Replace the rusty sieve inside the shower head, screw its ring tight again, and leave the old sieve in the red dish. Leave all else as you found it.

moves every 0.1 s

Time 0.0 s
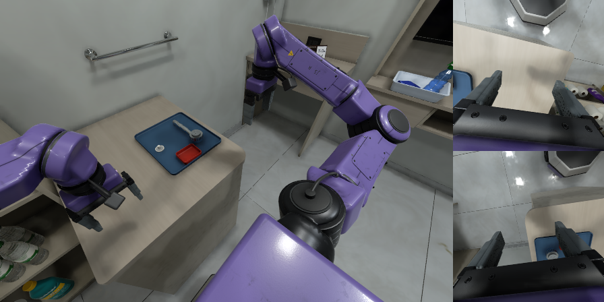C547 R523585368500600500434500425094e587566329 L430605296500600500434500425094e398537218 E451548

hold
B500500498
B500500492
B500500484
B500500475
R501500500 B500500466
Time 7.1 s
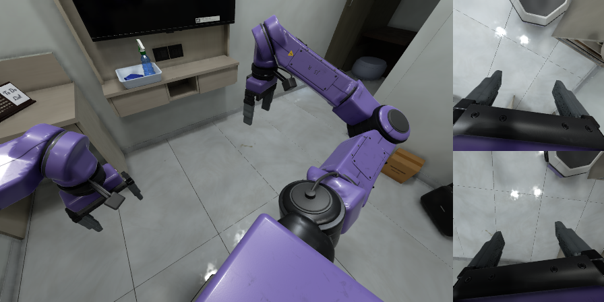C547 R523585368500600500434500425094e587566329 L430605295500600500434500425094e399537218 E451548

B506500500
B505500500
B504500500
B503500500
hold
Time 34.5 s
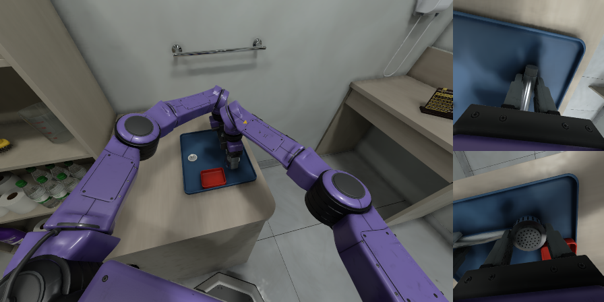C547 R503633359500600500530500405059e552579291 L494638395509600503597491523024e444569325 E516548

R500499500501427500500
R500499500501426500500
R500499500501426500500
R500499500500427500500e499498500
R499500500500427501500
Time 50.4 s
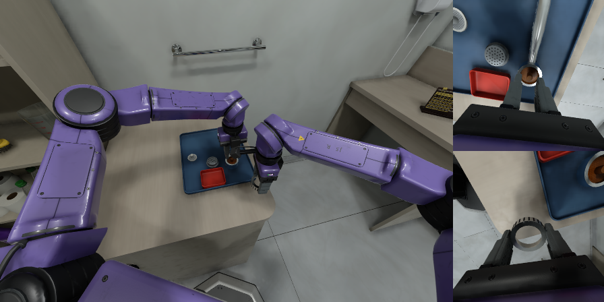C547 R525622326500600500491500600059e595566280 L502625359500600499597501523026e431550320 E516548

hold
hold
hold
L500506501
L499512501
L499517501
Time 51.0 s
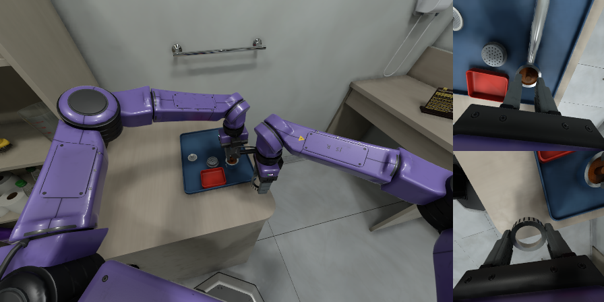C547 R525622326500600500491500600059e595566280 L503627359500600500597500523026e431550321 E516548

L500517501
L500512500
hold
hold
L500500500501500500482
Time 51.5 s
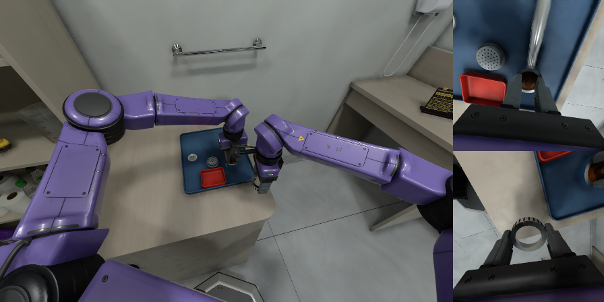C547 R525622326500600500491500600059e595566280 L503631359500600500597500523026e432552321 E516548

hold
hold
hold
hold
L500500500500500500496
L500500500500500500504
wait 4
L500497500
L500494500
L500489500
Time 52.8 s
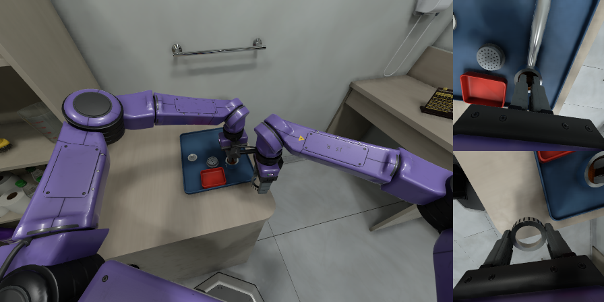C547 R525622326500600500491500600059e595566280 L503631359500600500597500523011e432552321 E516548

L499487499
L494485494
L487486487
L475490476
L465495466
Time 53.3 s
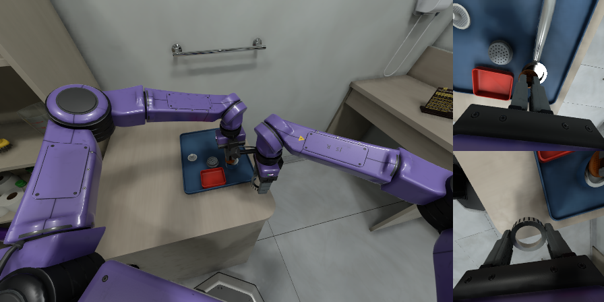C547 R525622326500600500491500600059e595566280 L499625356500600501597500523011e426549319 E516548

L459500460
L459504460
L469509470
L482512482
L492511492
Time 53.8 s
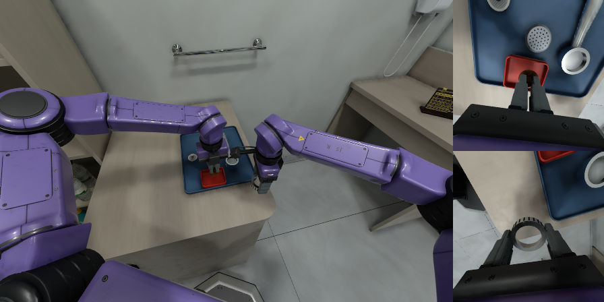C547 R525622326500600500491500600059e595566280 L485627342500600501597500523011e410548314 E516548

hold
hold
hold
hold
L500503500
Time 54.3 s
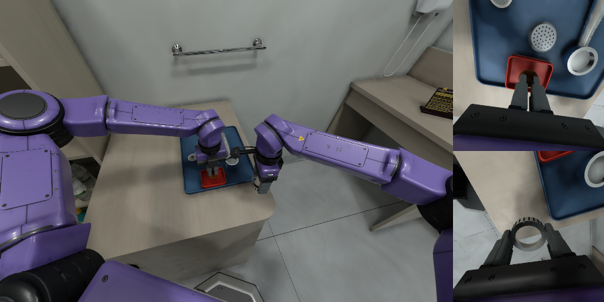C547 R525622326500600500491500600059e595566280 L485629342500600500597500523011e410549313 E516548

L500507500
L500512500
L500514500
L500514500
L500512500500500500515
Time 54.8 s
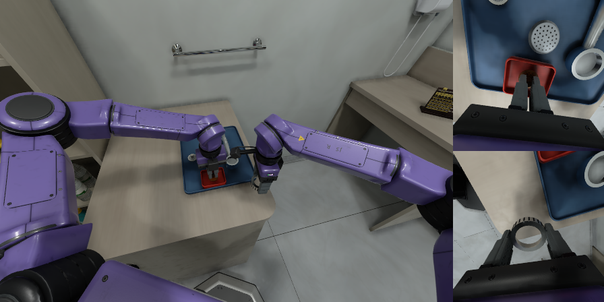C547 R525622326500600500491500600059e595566280 L484633342500600500597500523016e410550314 E516548

L500508500
hold
hold
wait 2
L500494500
L500488500
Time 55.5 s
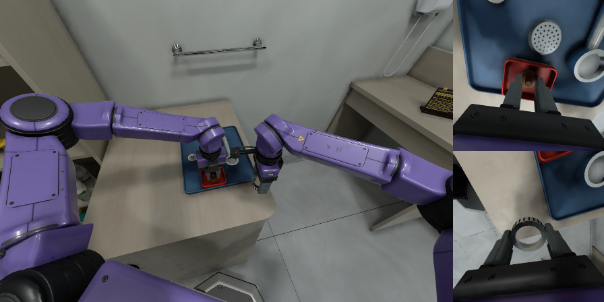C547 R525622326500600500491500600059e595566280 L484635342500600500597500523026e410551315 E516548

L496480504
L491477510
L479481523
L469489535
L460496544
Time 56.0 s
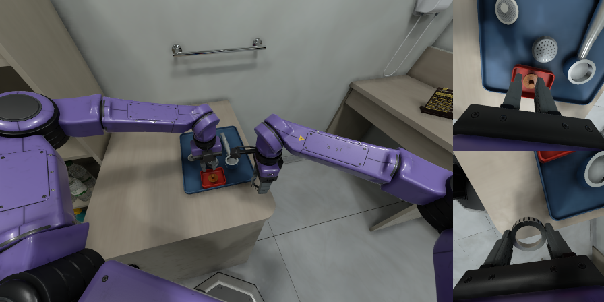C547 R525622326500600500491500600059e595566280 L479627348500600500597500523026e407549312 E516548

L457499548
L457500547500500500500
L461501543
L470505533
L481509521
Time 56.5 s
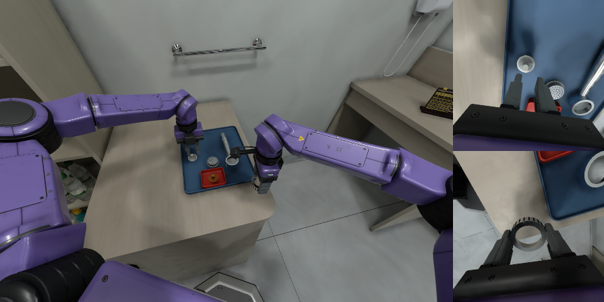C547 R525622326500600500491500600059e595566280 L463628366500600500597500523026e403551311 E516548

L491508510
hold
hold
L500500500
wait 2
L501507499
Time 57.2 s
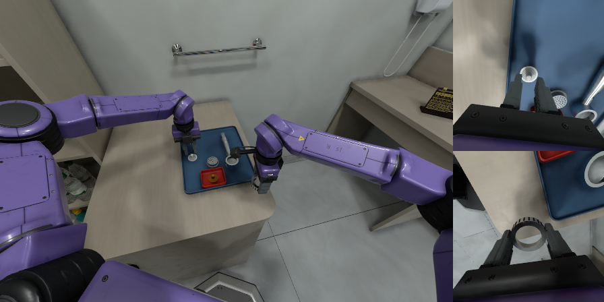C547 R525622326500600500491500600059e595566280 L460630368500600500597500523026e403553311 E516548

L501513499
L501518499
L501518500
L501513500
hold
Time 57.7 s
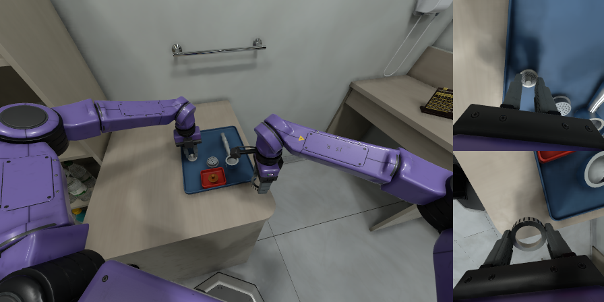C547 R525622326500600500491500600059e595566280 L461635368500600500597500523026e404555313 E516548

hold
L500500499500500500482
hold
hold
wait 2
L500500500500500500496
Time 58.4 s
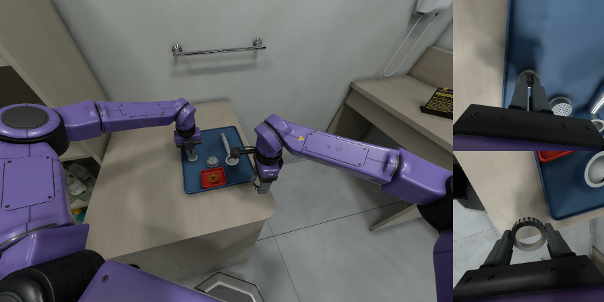C547 R525622326500600500491500600059e595566280 L461636368500600500597500523011e404555313 E516548

L500500500500500500504
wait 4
L500491500
L501482500
L507470499
L516464496
L536471492
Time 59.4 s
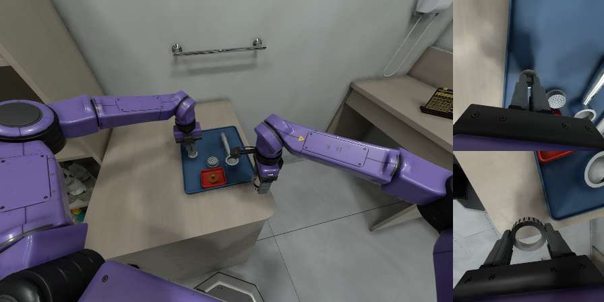C547 R525622326500600500491500600059e595566280 L462630368500600500597500523011e404552312 E516548

L554482488
L567494485
L572498484
L572500484
L568501484
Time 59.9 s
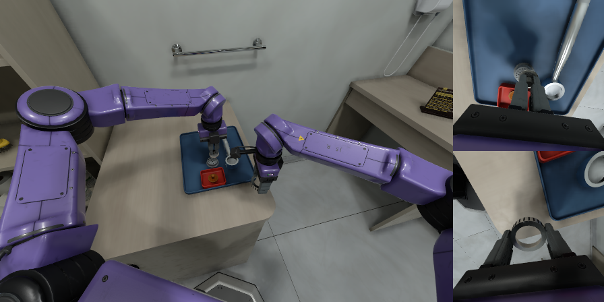C547 R525622326500600500491500600059e595566280 L488624362499600500597501523011e420549317 E516548

L553504487
L536508491
L518507496
hold
L502501500
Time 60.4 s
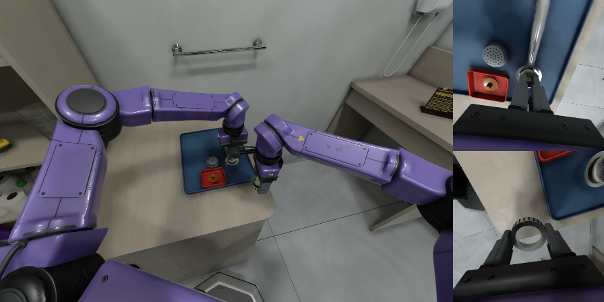C547 R525622326500600500491500600059e595566280 L503626359500600500597500523011e431550320 E516548

hold
hold
L500501500508500502500
L500503500514500503500
L500504499514500503500
L500504499
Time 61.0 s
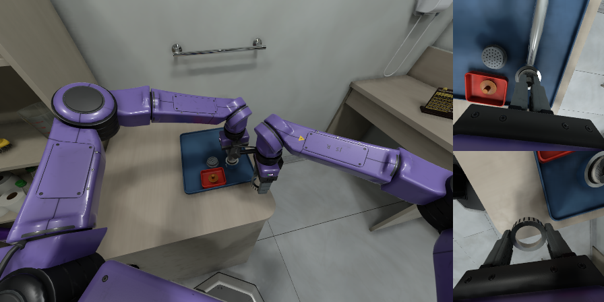C547 R525622326500600500491500600059e595566280 L503627359498599511597500523011e431548320 E516548

L500504500
L500504500
L500503499
L500502497499500500500
L500502498493500498500
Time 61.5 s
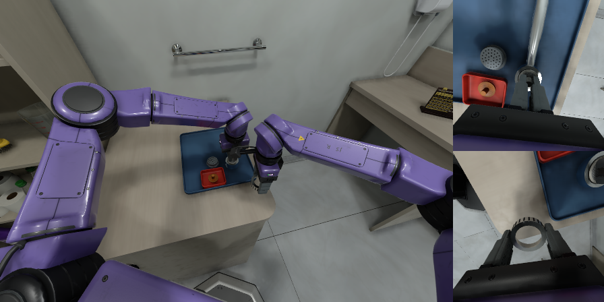C547 R525622326500600500491500600059e595566280 L503629358497599513597500523011e431548320 E516548

L500504500486500497500
L500506502486500497500
L500506501
L500505500
L500503500
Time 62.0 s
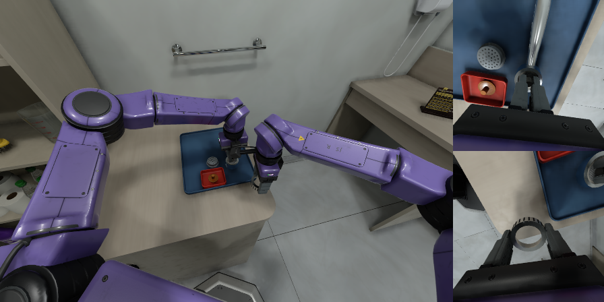C547 R525622326500600500491500600059e595566280 L503630359500600500597500523011e432552321 E516548

L500502500
hold
hold
hold
hold
L500500500500500500515
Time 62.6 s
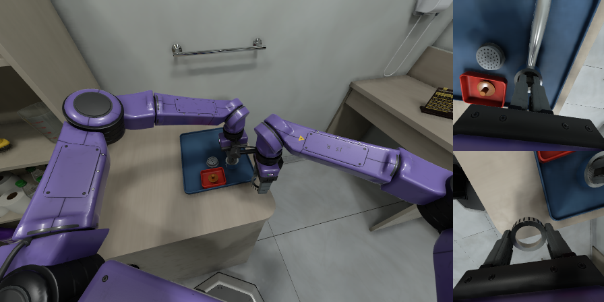C547 R525622326500600500491500600059e595566280 L503631359500600500597500523011e432552321 E516548

hold
hold
hold
L500496500
L500491500
L494485500500500500510
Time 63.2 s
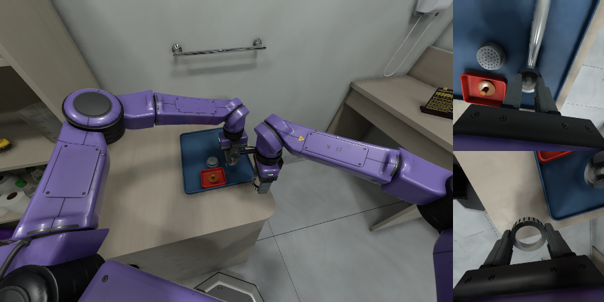C547 R525622326500600500491500600059e595566280 L503630359500600500597500523026e432552321 E516548

L483483501
L466485503500500500518
L450491504
L448499505500500500503
L459508504
